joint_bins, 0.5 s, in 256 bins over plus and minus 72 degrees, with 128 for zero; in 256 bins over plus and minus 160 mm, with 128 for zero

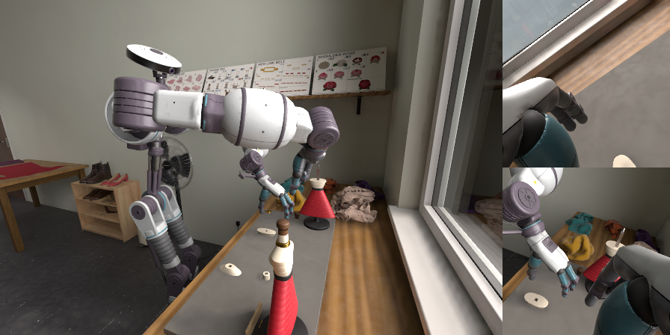R joints 108 57 -107 76 -43 75 120, 676 -357 1118, -29 7 -95, 26 97 -1, 32, tips 21 22 153, 22 94 155, 9 55 93. L joints 97 15 -114 107 38 -64 94, 593 -155 922, 0 0 -100, -95 31 0, 102, tips 21 3 153, 30 -119 154, 6 -119 154. Torso joints 554. Base. Camera 639 -1113 1378, -14 96 -25, 99 14 -4

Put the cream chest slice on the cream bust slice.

128 128 128 128 128 128 128 69 128 128 128 128 128 128 128 128 128 120 125 124 127 118 126 134 218 128 128 128 128 128 128 128 128 128 128 128 128 128
